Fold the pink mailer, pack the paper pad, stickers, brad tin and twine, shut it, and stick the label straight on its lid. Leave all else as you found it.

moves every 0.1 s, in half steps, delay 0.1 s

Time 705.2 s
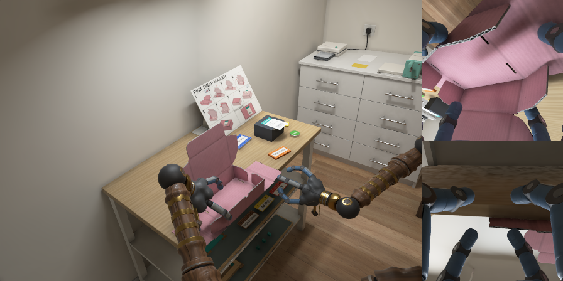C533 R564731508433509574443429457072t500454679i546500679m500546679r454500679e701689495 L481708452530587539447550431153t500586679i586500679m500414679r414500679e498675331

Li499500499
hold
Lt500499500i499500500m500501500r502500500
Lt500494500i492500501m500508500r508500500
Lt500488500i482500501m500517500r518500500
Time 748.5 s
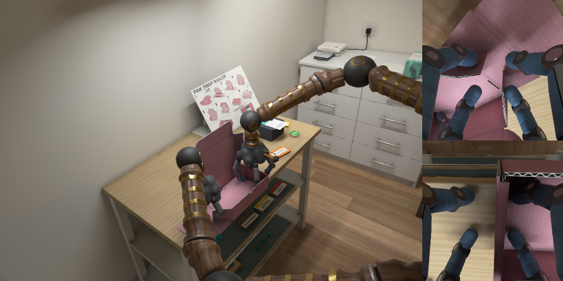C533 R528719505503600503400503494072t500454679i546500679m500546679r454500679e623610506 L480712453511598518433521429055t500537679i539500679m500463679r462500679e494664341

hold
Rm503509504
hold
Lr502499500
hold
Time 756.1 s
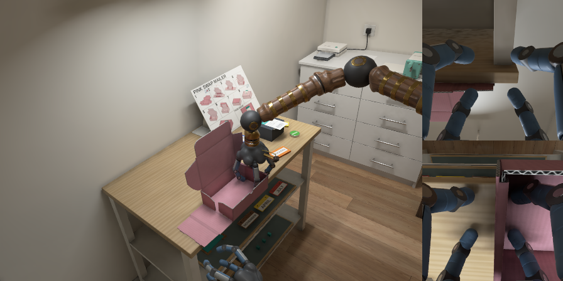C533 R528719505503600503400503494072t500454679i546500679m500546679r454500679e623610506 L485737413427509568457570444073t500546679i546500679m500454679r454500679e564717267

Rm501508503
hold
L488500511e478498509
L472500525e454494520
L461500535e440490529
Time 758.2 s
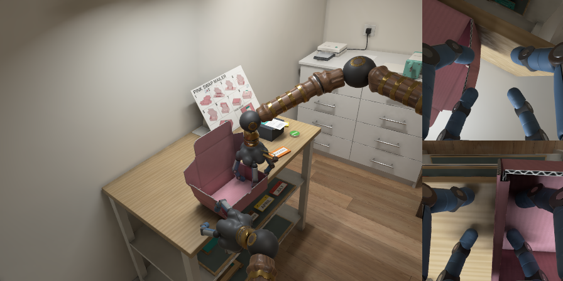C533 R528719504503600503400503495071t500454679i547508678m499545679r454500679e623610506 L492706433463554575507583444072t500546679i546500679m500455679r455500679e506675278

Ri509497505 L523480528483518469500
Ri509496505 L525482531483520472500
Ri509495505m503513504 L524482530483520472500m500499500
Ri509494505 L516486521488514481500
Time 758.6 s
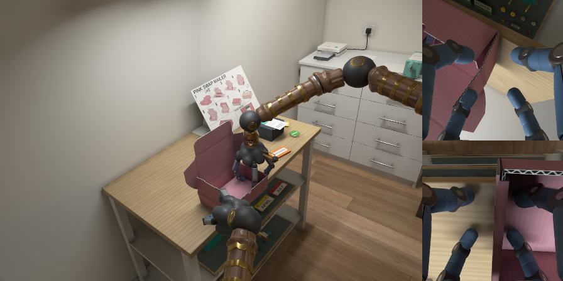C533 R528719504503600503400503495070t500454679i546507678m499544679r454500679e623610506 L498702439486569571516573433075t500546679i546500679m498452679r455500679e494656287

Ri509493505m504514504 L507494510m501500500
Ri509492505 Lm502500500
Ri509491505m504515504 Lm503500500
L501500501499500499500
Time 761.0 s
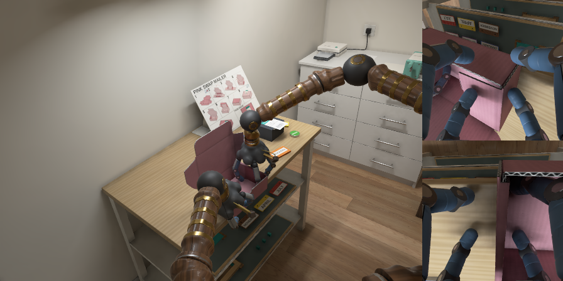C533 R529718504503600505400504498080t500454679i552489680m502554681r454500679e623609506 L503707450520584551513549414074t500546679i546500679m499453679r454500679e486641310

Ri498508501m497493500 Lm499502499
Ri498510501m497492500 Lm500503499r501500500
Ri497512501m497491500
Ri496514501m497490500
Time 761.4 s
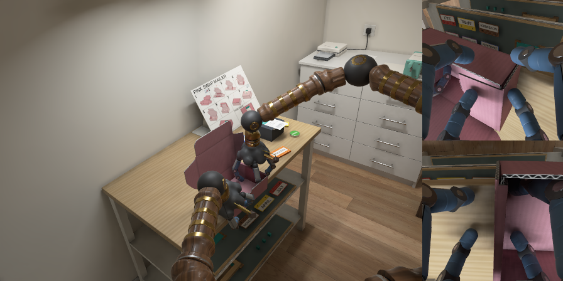C533 R528719504502600503400502497079t500454679i551488679m500553680r454500679e624609506 L503707450520584551513549414074t500546679i546500679m499453679r453500679e486642311

Ri496514501m497489499 Lm500503500
Ri496514501m497488499 L503504503490502507500m499504500
Ri497510501m497487499 L505506506479502516500
Ri498511501m497486499 L507508510475502520500m500504499
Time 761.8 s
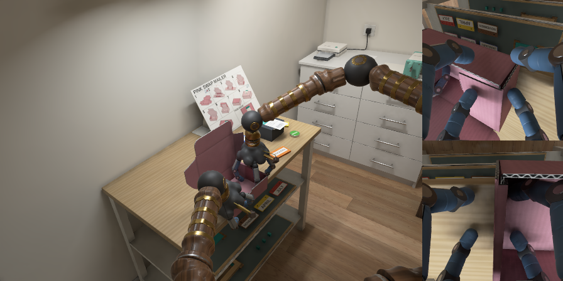C533 R528719504501600504400501497078t500454679i545496678m500552679r454500679e624609506 L503707450517587547510546412074t500546679i546500679m499453679r454500679e485637316

Ri500511502m497485499 L505508509473500521500
Rm497484499 L502506509473500521500e500444578
Ri502508502 L504506510473502521500e504442582
Ri503505503 L504508510472502520500
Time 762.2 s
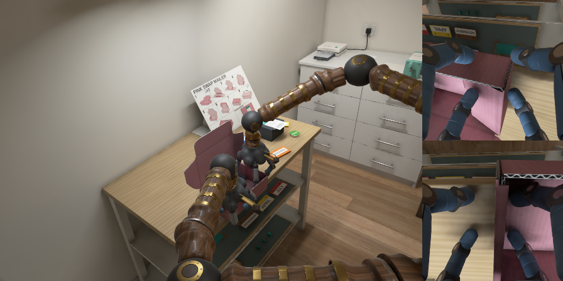C533 R529719504502600504400502497068t500454679i542504677m499542678r454500679e624609506 L503709451503595530504529405071t500546679i546500679m500456678r454500679e485625331

Ri505503504 L504508507472500520500
Ri507502504m500500501 L500512508471500518500m501500501
Rm501503502 L498520507471500515500m500499501
Ri509501505m501504503 L489530502477500510500
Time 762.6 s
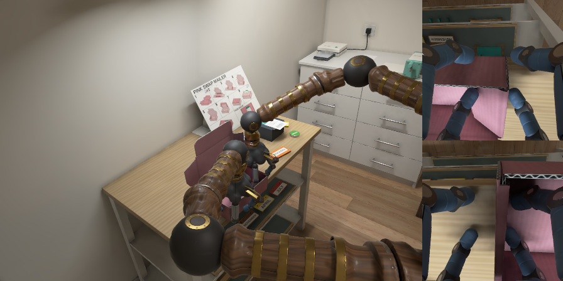C533 R529719504503600504400503498063t500454679i541506677m498537677r454500679e623610506 L503711452490599510500510400071t500546679i546500679m501456678r454500679e488619348

Ri510500505m501506503 L481540493484498503500m499499501e509514535
Ri511499505m501508503 L475534485493498498500e501512504
Ri511498506m501509504 L476514479m498499501
Ri512498506m501511504 L477498478501500499500
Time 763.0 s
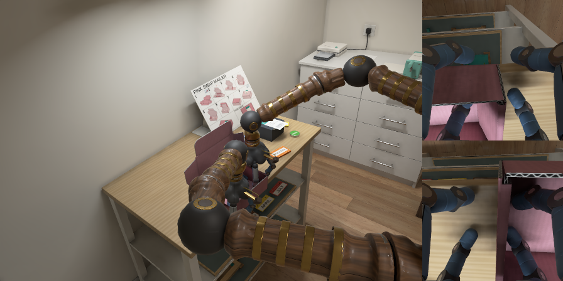C533 R529719505503600503400504498063t500454679i542506677m499538677r454500679e623610506 L499718450488599500501501400073t500546679i546500679m502454679r454500679e489620350

Ri513497506m501512504 L478494479501500499500
R510532502i513496506m501514504 L480492481501498499500m494505499
Ri514495506m501515504 L481490482501498499500m493509498
Ri514494506m500516504 L485492486m491513496
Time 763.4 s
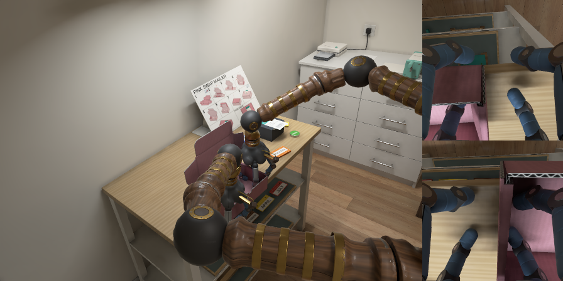C533 R529719505504600503400504499065t500454679i543508677m500539677r454500679e624610506 L496717446490599502500502400084t500546679i546500679m509443682r454500679e487620345

Ri515492507m500517505 Lm489517495
Ri515491507m500518505 Lm487521495
Ri516490507m500518505 Lm486523494
Ri517489507m499518505 Lm484525493
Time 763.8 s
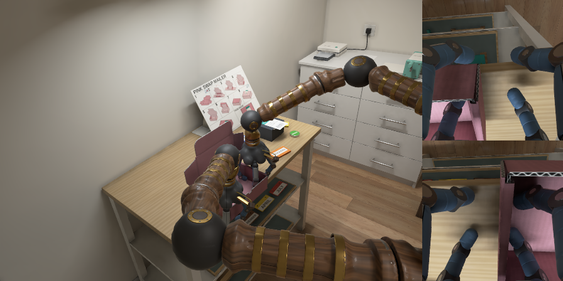C533 R529719505503600503400503499068t500454679i544507678m501543678r454500679e624610506 L495716446490599502499502400085t500546679i546500679m510442681r454500679e487620344

Ri517488506m499518504 L497506500499496501500m483527492
Ri518487506m499517504 L503514506496496501500m482529491
Ri518486506 L496514498m483529491
Ri519485506m499515504 L485512486m483527491
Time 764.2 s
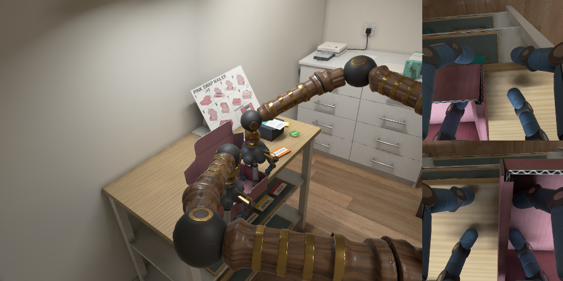C533 R529719505503600503400503499073t500454679i544506678m501547678r454500679e624610506 L496717448490600502499502400078t500546679i546500679m505448679r454500679e488621347

Ri519485505 L477506478496494501500m482527491
Ri519484505m498513504 L473502473m481528491
Ri520483505m498512504 L476494476m481529491
Ri517485504m496510503 L481486482m483527490
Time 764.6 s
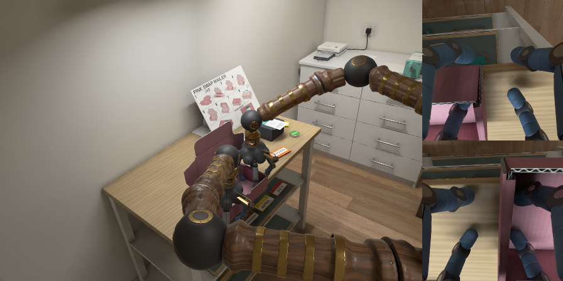C533 R529719505502600503400502499076t500454679i548501679m502551679r454500679e624610506 L494717445490600501499501400074t500546679i546500679m499453678r454500679e487621344

Ri515486504m496508503 L484486488
Ri510489503m495504502 Lm487524490
Ri505491503m496501502 L492494494
Ri502492503m496499502 Lm489522490
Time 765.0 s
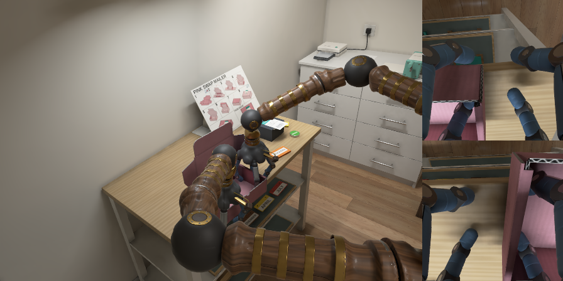C533 R528718504502600501400502499081t500454679i557495680m501555680r454500679e624610506 L493716444491600500499500400071t500546679i546500679m497456679r454500679e487620344

Ri499493502m495497501
Ri497494502m495496501 Lm490521491
Ri495495501m495495500
Ri493496501m495493500 Lm491520491
Ri492496501m495492500
Ri490497500m496490499 Lm492519491
Ri489498500m496489499
Ri488499499m497487498
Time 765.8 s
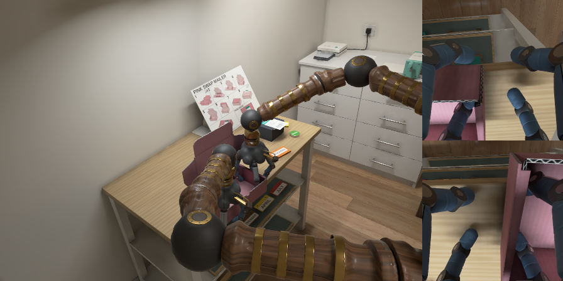C533 R528719504501600501400501498079t500454679i554494680m499553680r454500679e624610507 L493716444490600500500500400071t500546679i546500679m498456679r454500679e487620344

Ri486500499m497486498 Lm493518492
Ri485501499m498485498
Ri485501499m499489498 Lm493517492
Ri484502499m500490499
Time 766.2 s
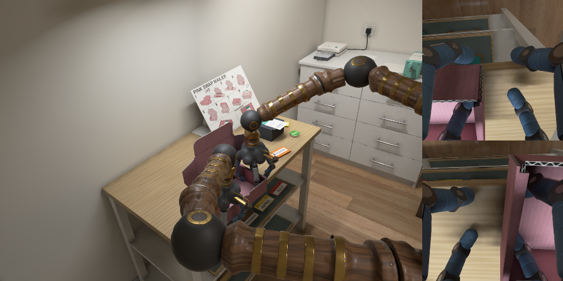C533 R528719503502600501400502498073t500454679i553495680m497547679r454500679e624610506 L493715444490600500500500400071t500546679i546500679m499456678r454500679e487620344

Ri483503498m501490498 L501496501
Ri482504498 L513498515m493517493e505500520
Ri481505498m502490498 L521492527503498500500m494515494e506496522
Ri480505498 L523474528506500500500e504490510
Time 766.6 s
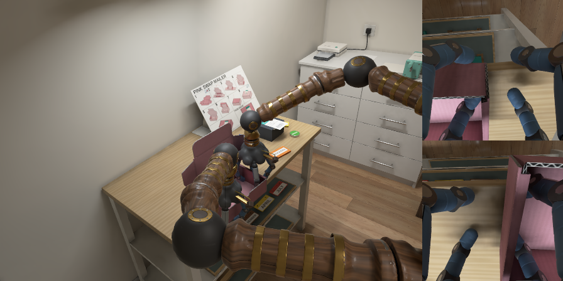C533 R528719503503600501400503498072t500454679i552495679m496547679r454500679e623610506 L495715446490600500501500400059t500546679i546500679m494467674r454500679e488619347

Ri479506498m504490499 L516454521510506499500m497502500e499484493
Ri479507497m505490499 L504436513511512498500m505489505e496474477
Ri479508497m505491499 L490436507510518499500m507485507
Ri478508496 L480448505504524502500m507486505
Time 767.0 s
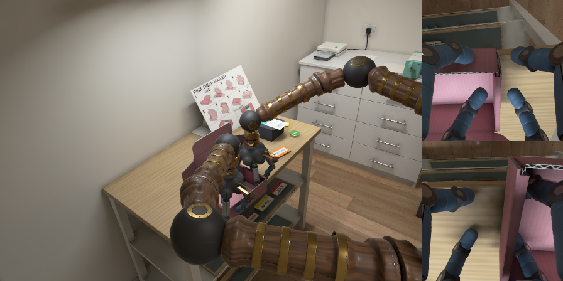C533 R528719503503600501400503497071t500454679i550497680m499545679r454500679e623610506 L495703449491599508492507401064t500546679i546500679m496462677r454500679e487614342

Ri477509496m504492499 L474462504500528503500
Ri477509495 L469470504498530504500
Ri481507496m503496500 L460480498498532504500
L445492490498532504500e497500481
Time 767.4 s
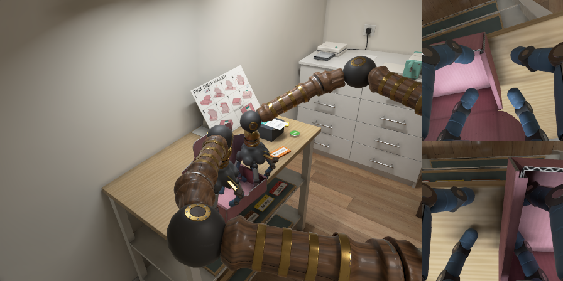C533 R528719504503600502400503498067t500454679i542503678m501541677r454500679e623610506 L488696449491599510469507405072t500546679i546500679m499455679r454500679e487612340

Ri486502498m502498501 L448502487498524504500e498500489
Ri489501498m502500501 L472502493499512501500
Ri491500499
Ri494499500m501502502
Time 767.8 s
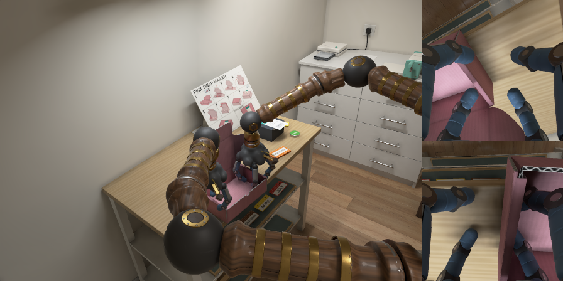C533 R528720504503600503400503498067t500454679i538506676m501541677r454500679e623610506 L481696447491599510458506409072t500546679i546500679m499454679r454500679e486612337

Ri496499501m501503503
Ri497498501m501504503
Ri499497502m500505504
Ri500496502m500506504 L504500502
Ri501495502m499507504
Ri503495503m499508505
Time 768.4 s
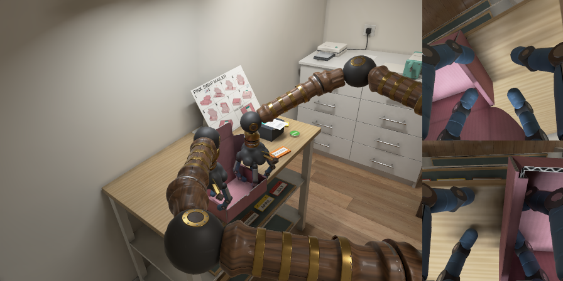C533 R528719504503600504400503498067t500454679i539506677m502541677r454500679e623610506 L481696447491599510459505409072t500546679i546500679m499454679r454500679e486611337

Ri504494503m498509505
Ri505493504m497510505
Ri506492504m496511505 L501502504
Ri507491504m495512505 L501520510
Ri509491504m495513505 L501540516
Ri510490505m494514506 L501540513500498500500
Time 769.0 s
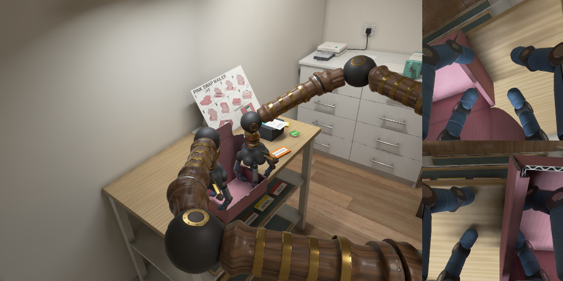C533 R528719504503600504400503498067t500454679i540506677m503541677r454500679e623610506 L481699449491599510458505409072t500546679i546500679m499454679r454500679e486615339

Ri511489505m493515506 L503530506
Ri512488505m492517506 L503528500e501510510
Ri513487505m492517506 L501534499m501497503e501512510
Ri514486505m491518505 L499532499m502496504
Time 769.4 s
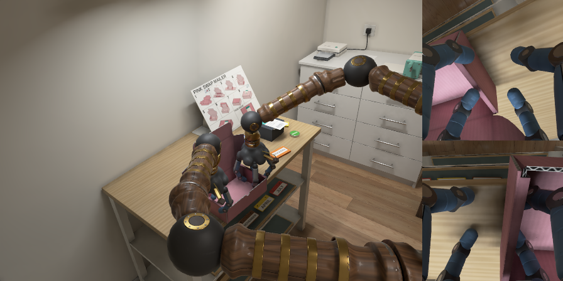C533 R529719504502600504400502498068t500454679i541506677m503542678r454500679e623610506 L482703450491599512459507409070t500546679i546500679m498457676r454500679e486616339

Ri514485505m490519505 Lm503495505
Ri514485505 Li501499500m503493506
Ri514484505m490519505 Lm504492506
Ri514483504m490519505 Li502498500
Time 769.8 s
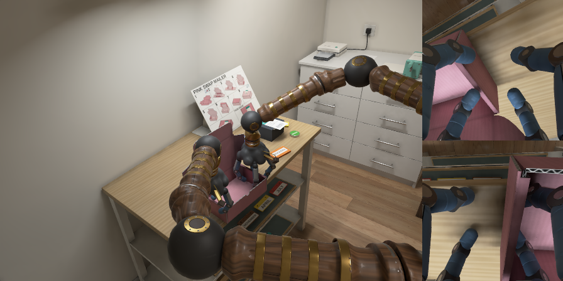C533 R529719504502600504400502498070t500454679i544503678m502544678r454500679e623610506 L482704450492599514459510409069t500546679i545501679m498458675r454500679e486617338

Ri514483504 Lm504491507
Rm491518504 Lm504490508
Ri513484504 Lm504489508
Lm504488508
